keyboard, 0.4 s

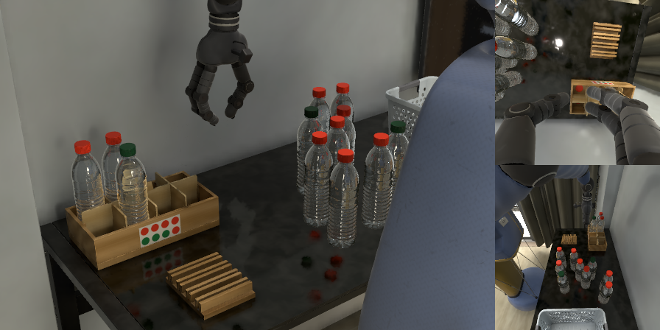R -67 592 1382, -7 100 -3, -82 -8 -57, 28, tips 0 -26 175, 15 25 177, -15 25 177. Camera 1643, -1 46 89, 100 2 0

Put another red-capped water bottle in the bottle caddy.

> d112 f13 w23 z11
